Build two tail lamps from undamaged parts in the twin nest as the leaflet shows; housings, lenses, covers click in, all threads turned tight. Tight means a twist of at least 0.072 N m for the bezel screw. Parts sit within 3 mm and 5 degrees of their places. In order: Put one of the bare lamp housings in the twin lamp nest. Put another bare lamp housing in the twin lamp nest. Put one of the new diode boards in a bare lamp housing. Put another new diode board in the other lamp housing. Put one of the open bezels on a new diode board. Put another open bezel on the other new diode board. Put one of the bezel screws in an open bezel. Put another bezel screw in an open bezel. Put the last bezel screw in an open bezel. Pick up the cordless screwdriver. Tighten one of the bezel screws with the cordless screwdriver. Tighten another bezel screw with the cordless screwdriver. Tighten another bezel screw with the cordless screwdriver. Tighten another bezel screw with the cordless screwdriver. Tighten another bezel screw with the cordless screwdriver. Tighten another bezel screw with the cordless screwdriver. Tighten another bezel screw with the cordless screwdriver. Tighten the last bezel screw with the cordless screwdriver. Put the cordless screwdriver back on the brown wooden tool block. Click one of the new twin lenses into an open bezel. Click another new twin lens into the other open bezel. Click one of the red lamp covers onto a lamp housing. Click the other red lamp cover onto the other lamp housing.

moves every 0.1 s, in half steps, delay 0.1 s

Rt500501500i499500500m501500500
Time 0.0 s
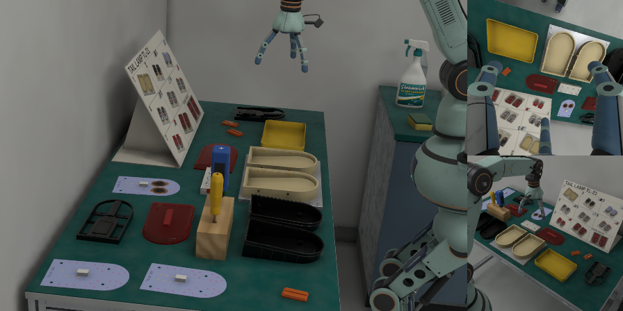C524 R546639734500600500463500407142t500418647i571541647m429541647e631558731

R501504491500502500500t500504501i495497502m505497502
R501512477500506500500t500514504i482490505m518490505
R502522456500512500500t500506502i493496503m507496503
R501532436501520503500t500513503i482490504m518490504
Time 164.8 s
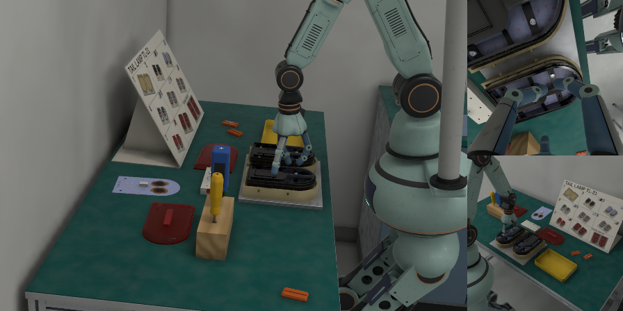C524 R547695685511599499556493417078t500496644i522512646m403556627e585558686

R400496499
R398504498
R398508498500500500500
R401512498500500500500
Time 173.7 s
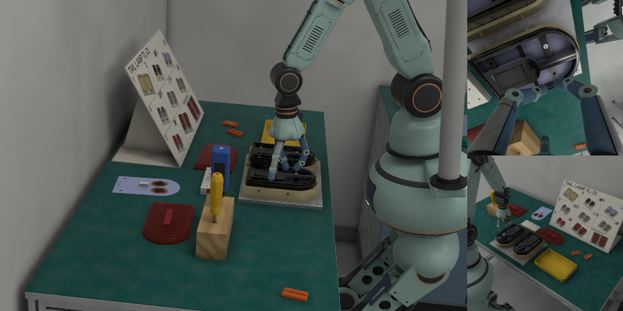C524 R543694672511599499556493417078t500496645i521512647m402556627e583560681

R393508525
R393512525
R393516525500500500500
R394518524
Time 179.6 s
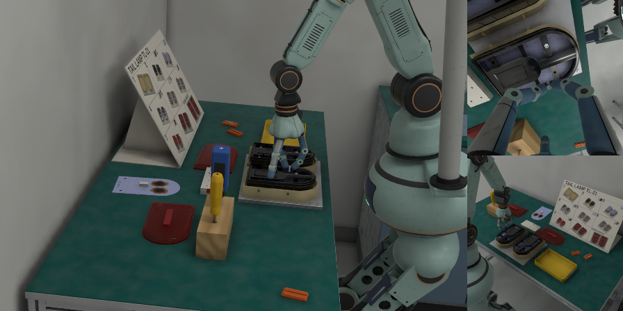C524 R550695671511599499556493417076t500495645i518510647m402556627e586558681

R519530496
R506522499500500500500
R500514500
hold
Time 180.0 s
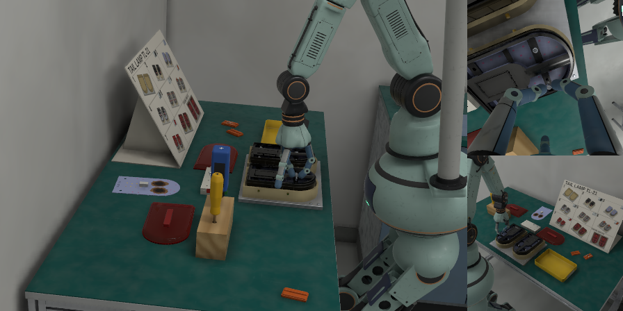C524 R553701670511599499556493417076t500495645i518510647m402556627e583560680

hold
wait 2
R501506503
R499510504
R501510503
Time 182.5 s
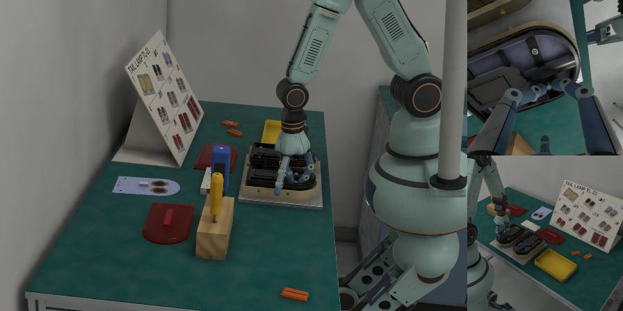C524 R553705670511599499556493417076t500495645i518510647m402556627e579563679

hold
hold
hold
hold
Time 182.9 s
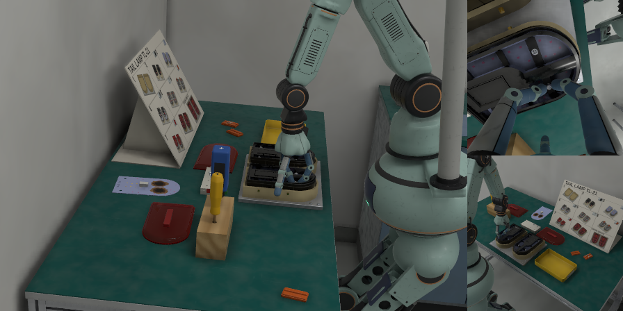C524 R553705670511599499556493417076t500495645i518510647m402556627e579563679

Ri501500500
hold
hold
Ri501501500
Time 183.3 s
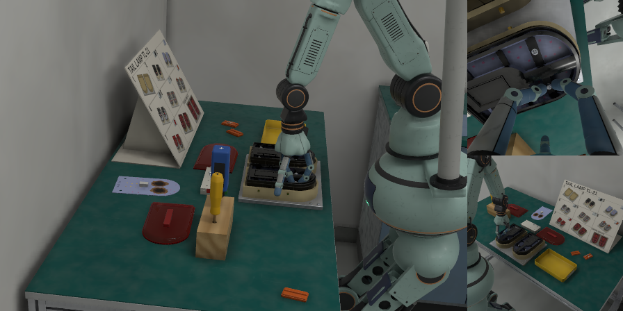C524 R553705670511599499556493417077t500495645i518510647m402556627e579563679

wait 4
Ri501500500
hold
hold
R500490500t500501500i502501499
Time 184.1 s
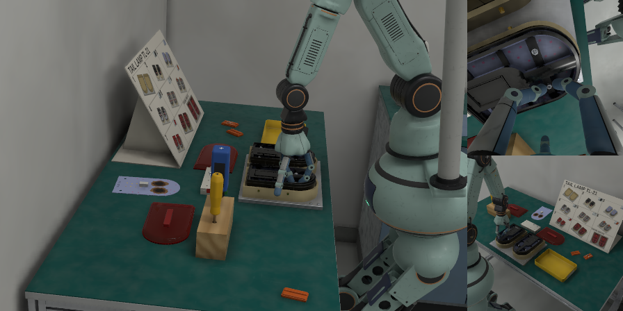C524 R553705670511599499556493417078t500495645i520511647m402556627e579563679

R497476501
R485458505
R468448512
R441462524
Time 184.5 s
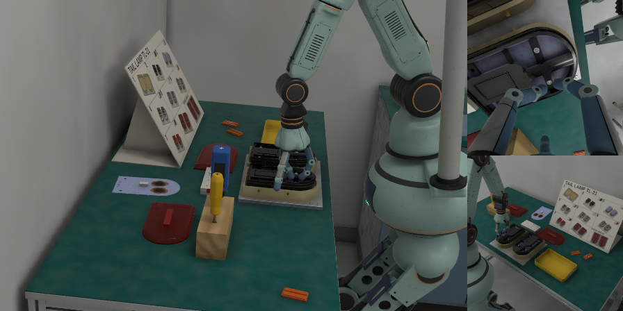C524 R550699671511599499556493417078t500496645i521512646m402556627e584559681

R417482532499500497500
R403496535
R402504536501500498500
R405508536
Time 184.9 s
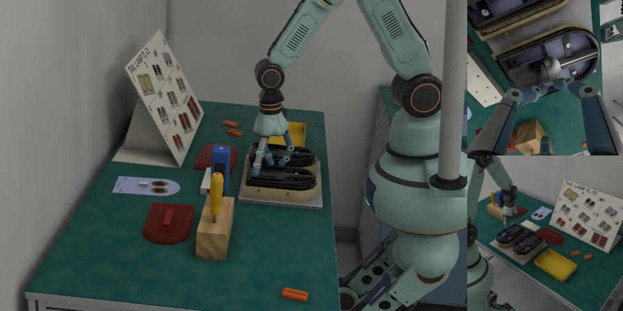C524 R532695678512599498555492417078t500496645i522512646m402556627e576564684

R405512536
R405514536500500500500
R407516537
R410520535500500500500
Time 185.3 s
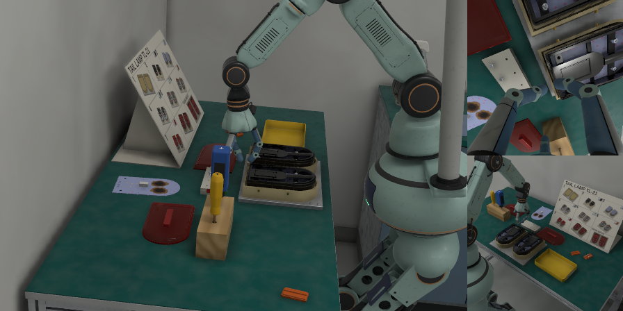C524 R511698685514599498555491417078t500496645i522512646m402556627e563575687

R415526531
R430534526500500500500
R451536520
R475530510
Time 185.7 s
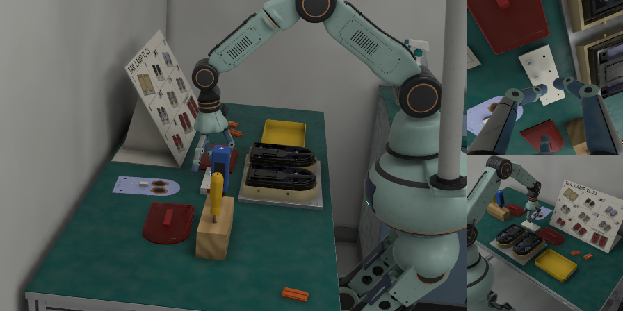C524 R495704692515599498555490417078t500496645i522512646m402556627e553589690

R492520502
R498512499
hold
hold
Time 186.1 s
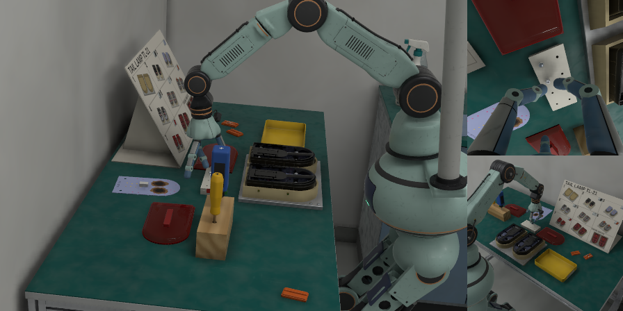C524 R493708692514599498555491417078t500496645i522512646m402556627e552591690

R500500500
hold
hold
R500510500
R500520500
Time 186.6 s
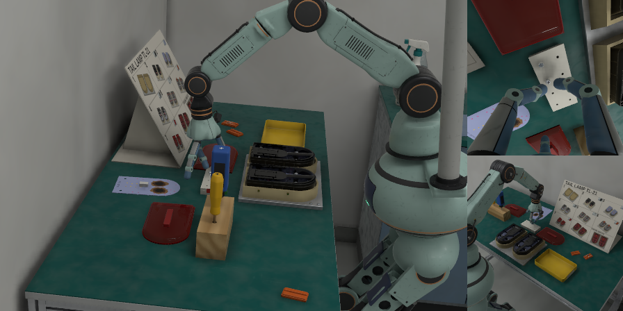C524 R493709692514599498555491417078t500496645i522512646m402556627e551591690

R500522500
R500518500
hold
hold
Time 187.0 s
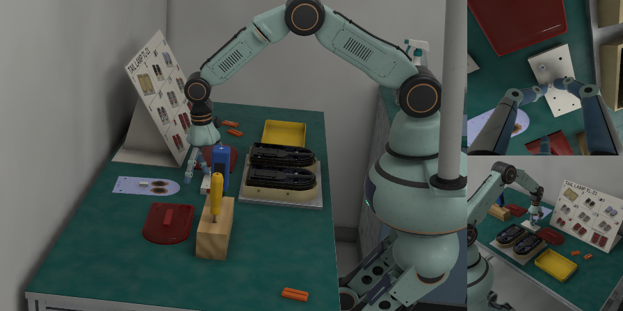C524 R493712692514599498555491417078t500496645i522512646m402556627e550594690

R500500500t500499500
hold
Ri499500500
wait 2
Ri499499500
hold
Ri499499500
hold
Ri499500500
hold
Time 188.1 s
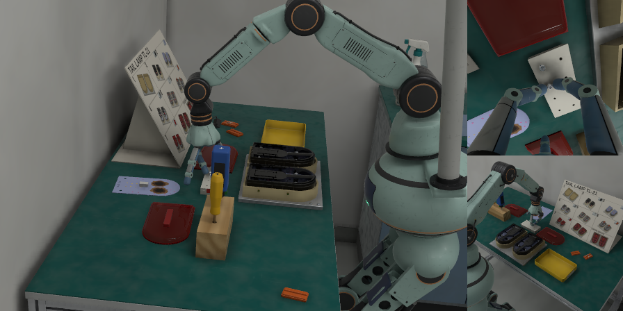C524 R493712692514599498555491417078t500495645i520511646m402556627e550593690

Ri499500500
hold
Ri499499500
hold
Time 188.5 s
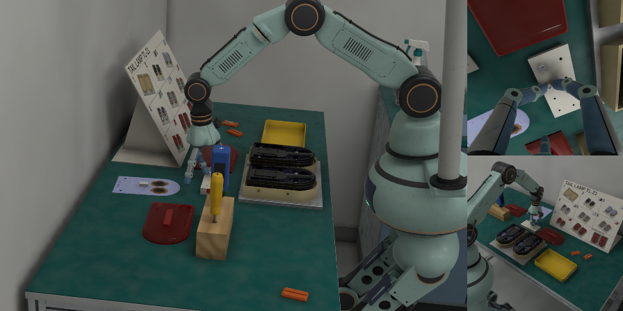C524 R493712692514599498555491417077t500495645i519511646m402556627e550593690

Ri499499500
hold
hold
hold
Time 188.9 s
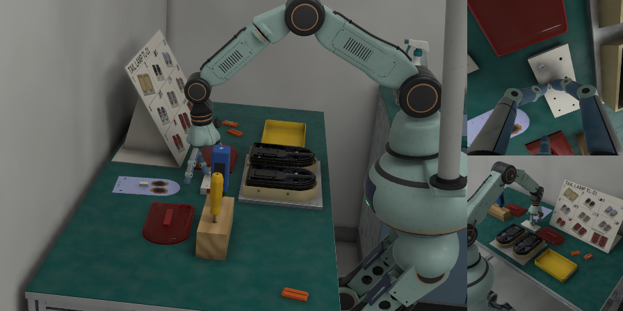C524 R493712692514599498555491417077t500495645i518510646m402556627e550593690

Ri499500500
hold
hold
hold
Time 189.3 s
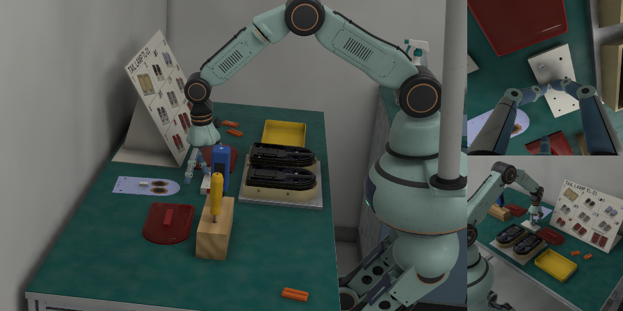C524 R493712692514599498555491417076t500495645i518511647m402556627e550593690

hold
hold
hold
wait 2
R500492500
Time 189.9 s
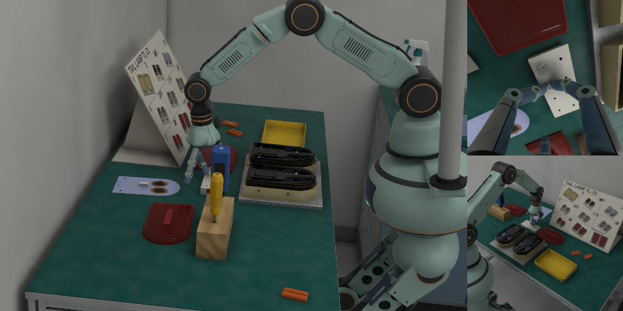C524 R493712692514599498555491417076t500495645i518511647m402556627e550593690

R502482501
R510472499
R520468499i499499500
R540464497502500501500
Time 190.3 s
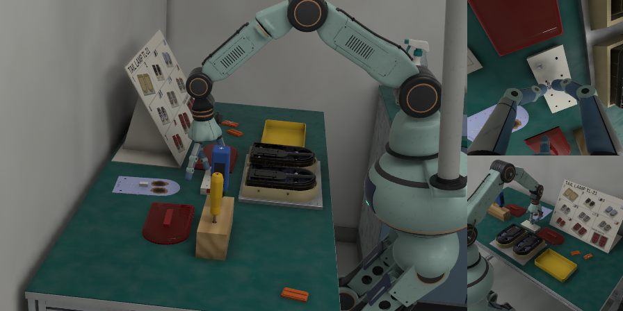C524 R495707692514599498555491417076t500495645i518511647m402556627e553589690

R561462494
R579458492501500503500
R591458493t500501500
R594464492501500503500
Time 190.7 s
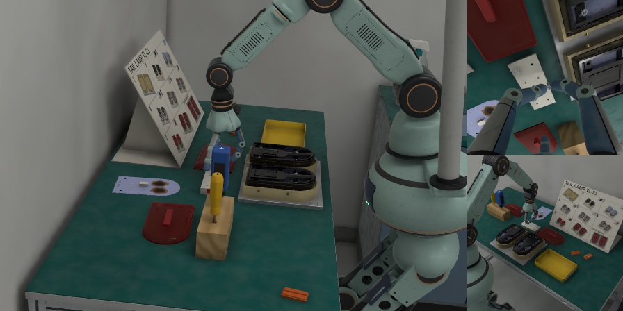C524 R511698691511599499555493417076t500495645i517510647m402556627e565574689

R586478492
R569500493500500500500
R545522496
R523528498t500499500
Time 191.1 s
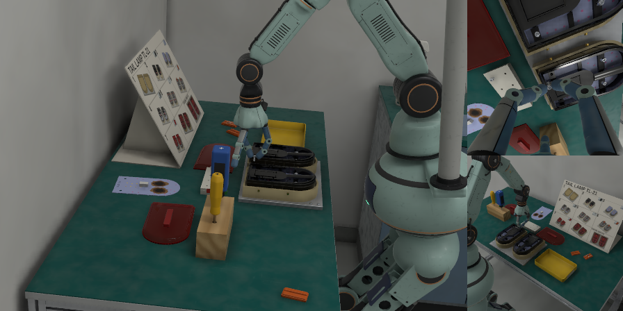C524 R526697690510600499556494417076t500495645i517510647m402556627e573566688

R507524500
R500514500
hold
R500502500i500499500
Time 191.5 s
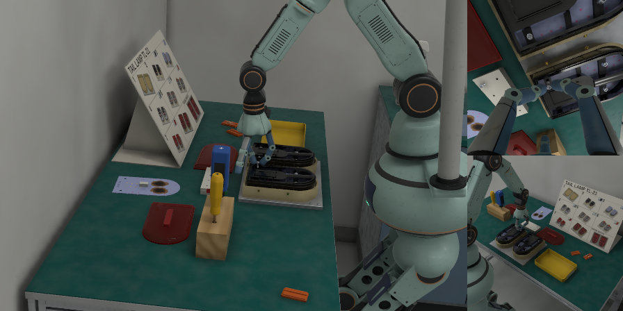C524 R527701690510599499556494417076t500494645i517510647m402556627e572568688

Rt500501500
hold
hold
hold
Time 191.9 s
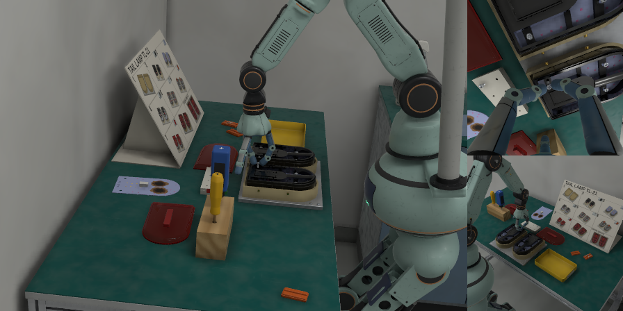C524 R527701690510599499556494417076t500495645i518510647m402556627e571568688

R501504503
R501508503
R502508501
R501506498
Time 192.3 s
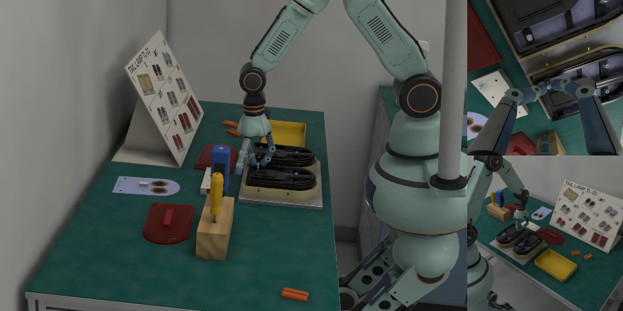C524 R527702690511599499556493417076t500495645i518510647m402556627e571569688

R499506497
hold
R498504499
R499504497
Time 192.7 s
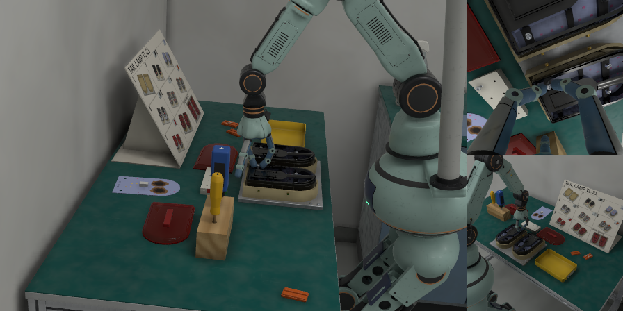C524 R527703690510599499556494417076t500495645i518510647m402556627e570569688

R499504497
hold
R499504502
hold
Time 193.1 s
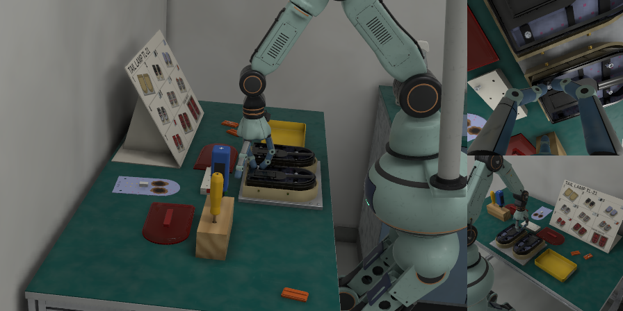C524 R527704689510599499556494417075t500496645i518510647m402556627e569570688

R500504500
Rt500498501
hold
hold
hold
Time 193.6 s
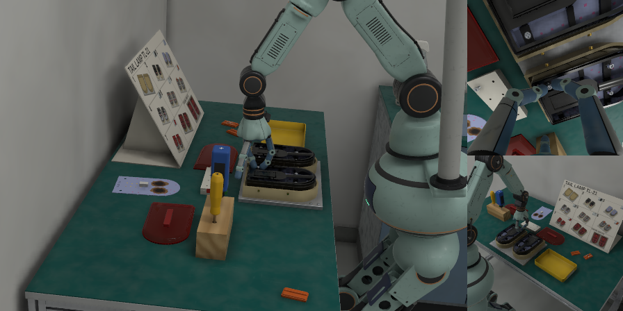C524 R527704689510599499556494417075t500496644i518510647m402556627e569570688

Ri501500500
hold
hold
Ri501500500
Ri501501500
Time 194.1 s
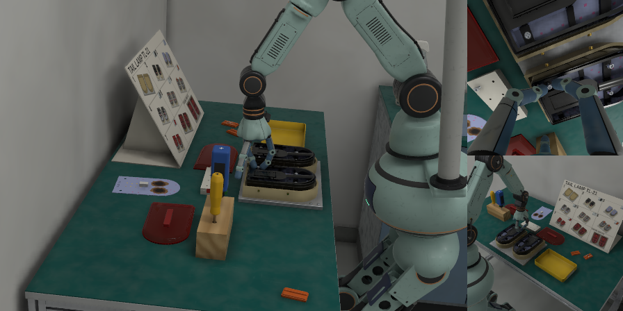C524 R527704689510599499556494417076t500496644i519510647m402556627e569570688

hold
hold
hold
hold
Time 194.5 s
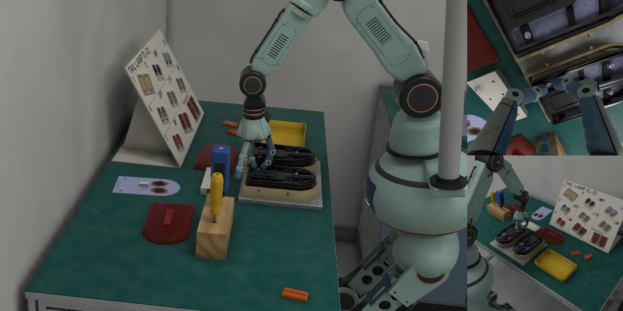C524 R527704689510599499556494417077t500496644i520511647m402556627e569570688

R499488502t500497501i501501500
R496476502
R477468509t500499500
R454468515t500501500
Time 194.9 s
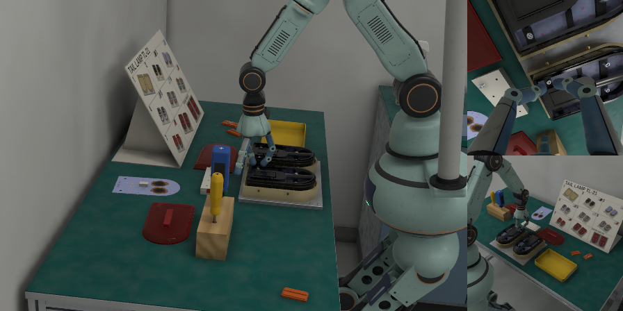C524 R525700690510599499556494417079t500494645i521512647m402556627e571568688

R430486523499500497500
R414508530
R407522532499500497500t500501499
R407526532499500497500
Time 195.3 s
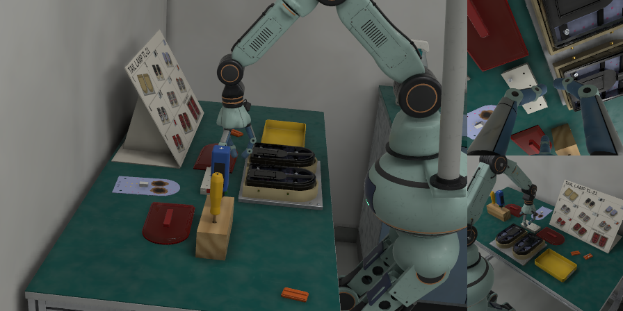C524 R507700696513599499555492417078t500495645i521512647m402556627e562577691

R422530528499500497500
R438532522
R465526513
R485520505
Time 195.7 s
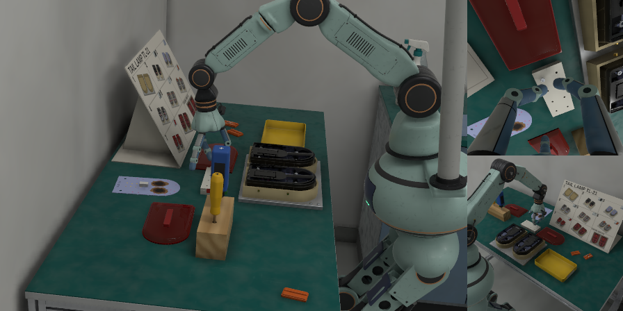C524 R494706701515599498555490417078t500496644i521512647m402556627e553590694

R497512501
R500506500
hold
hold
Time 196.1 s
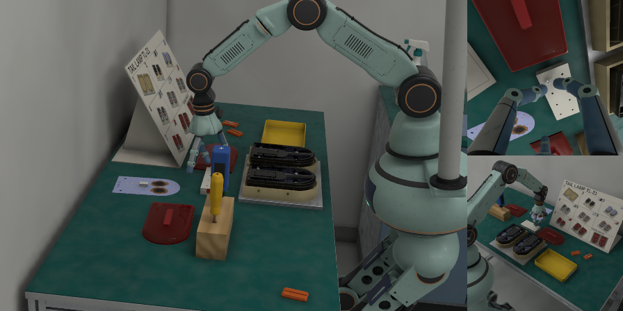C524 R494708701514599498555491417078t500496644i521512647m402556627e552591694

hold
R500510500i501501500
R498520499
R498522499
R500518500
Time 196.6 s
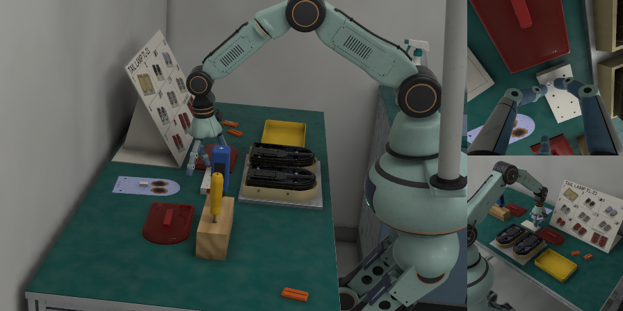C524 R493711701514599498555491417079t500496644i522513647m402556627e551593694

hold
hold
hold
Ri499499501
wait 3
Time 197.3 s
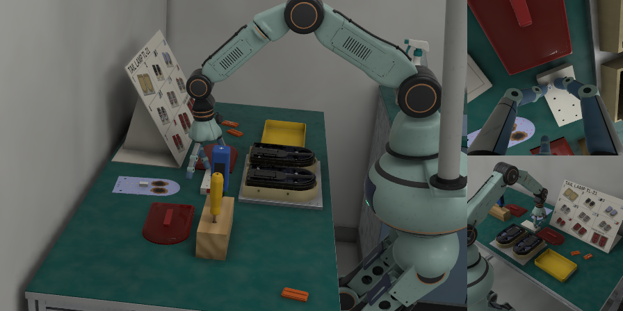C524 R494712701514599498555491417078t500496644i521512649m402556627e551593694

Ri499500501
hold
hold
Ri498499500
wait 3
Ri498499500
hold
hold
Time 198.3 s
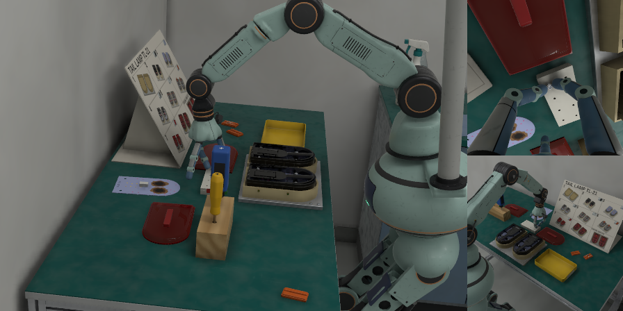C524 R494712701514599498555491417077t500496644i519511649m402556627e551593694

Ri499500500
hold
hold
hold
R500502500
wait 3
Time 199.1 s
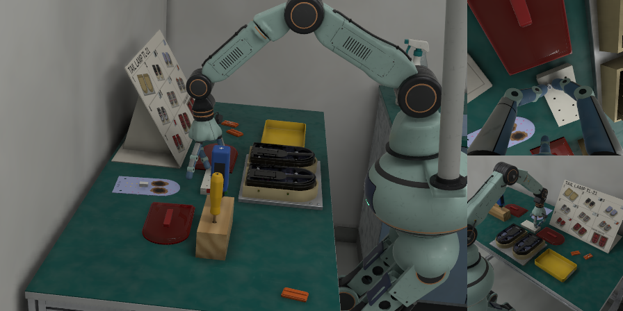C524 R494712701514599498555491417076t500496644i518511649m402556627e551593694

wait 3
R500500500
R500488500
R502472497
R519454482
R540442461
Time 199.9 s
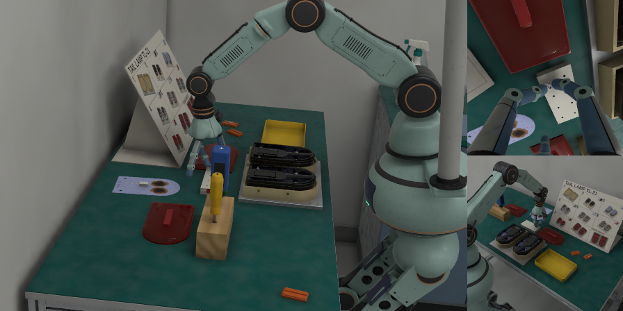C524 R495707700514599498555491417076t500496644i518511649m402556627e553589693

R559446443502500501500
R571456432501500503500
R573466428
R573474428499500502500
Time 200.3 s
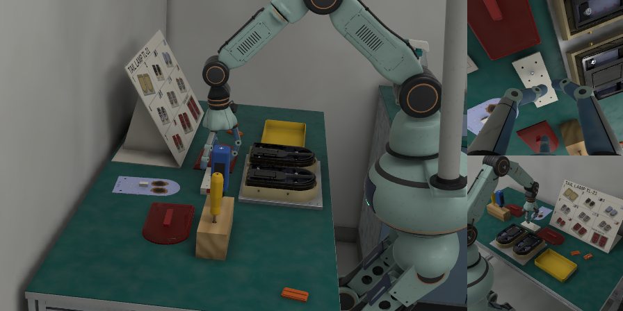C524 R507697688511599499556493417076t500496644i518511649m402556627e565574686

R568486432
R562496438500500500500
R548512452500500500500
R532526469
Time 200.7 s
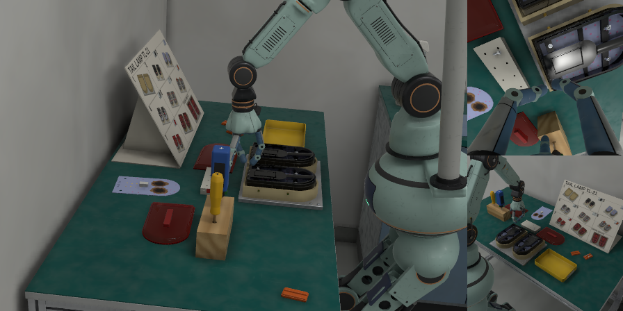C524 R521695674510600500556494417076t500496644i518511649m402556627e572567681

R517530485
R505524496
R500514500
R500506500
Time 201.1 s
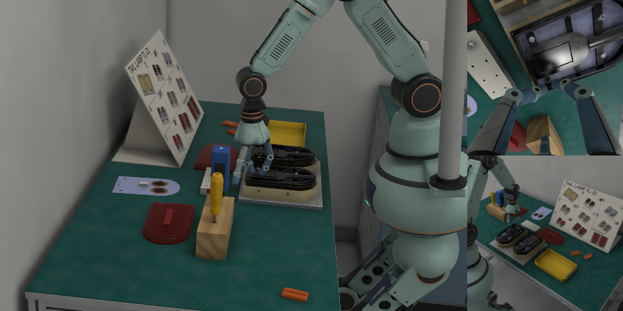C524 R525701671510599499556494417076t500496644i518511649m402556627e570569680

R500502500
hold
hold
R500494500
R500486500
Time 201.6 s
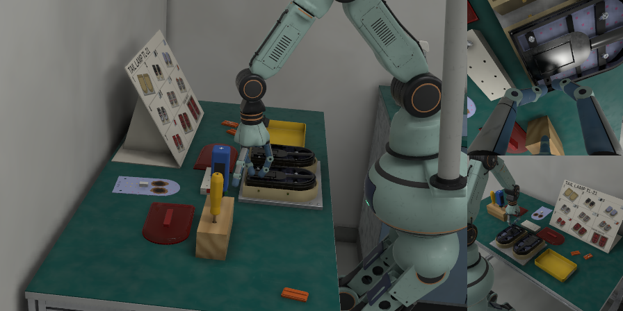C524 R525701671510599499556494417076t500496644i518511649m402556627e571569680

R500484500
R500486500
R500492500
hold
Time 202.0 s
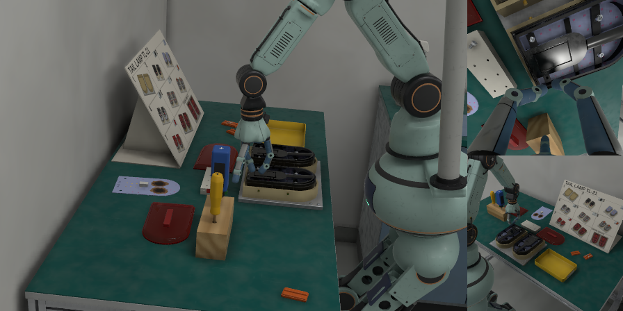C524 R525698671510599499556494417076t500496644i518511649m402556627e572567680

hold
Rt500499501i501500500
Rt500489505i508504502m504498504
Rt500464510i525514504m512493511
Rt500443507i542524501m521488517
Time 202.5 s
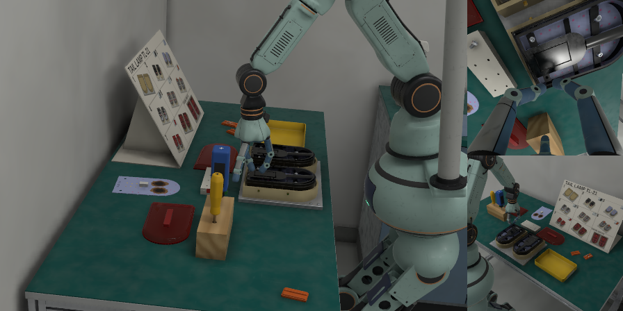C524 R525698671510599499556494417087t500484650i525515651m406554630e572567680

Rt500440499i545526496m523487516
Rt500453492i533519493
Ri517510494
Rt500489496m504498502
